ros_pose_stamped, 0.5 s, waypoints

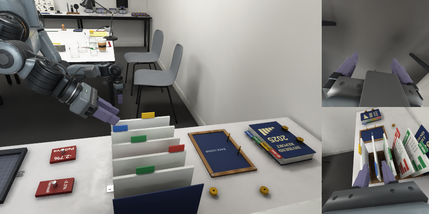R 362 -668 968, 76 -10 -64, -13 -99 0, 36. L 490 44 635, 0 0 -100, 0 -100 0, 94. Base. Camera 303 -1183 1310, 32 79 -52, 94 -35 5
right_pose: {position: {x: 0.3625, y: -0.6676, z: 0.9685}, orientation: {x: 0.904, y: -0.059, z: 0.423, w: 0.026}}
right_gripper: {position: 0.0357}
left_pose: {position: {x: 0.4903, y: 0.0442, z: 0.6354}, orientation: {x: 1.000, y: 0.000, z: 0.000, w: 0.000}}
left_gripper: {position: 0.0940}
base: {forward: 0.0000, left: 0.0000, turn_left: 0.000}

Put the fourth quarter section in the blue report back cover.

right_pose: {position: {x: 0.3565, y: -0.6670, z: 0.8911}, orientation: {x: 0.905, y: -0.056, z: 0.421, w: 0.026}}
left_pose: {position: {x: 0.4907, y: 0.0439, z: 0.6346}, orientation: {x: 1.000, y: 0.000, z: 0.000, w: 0.000}}
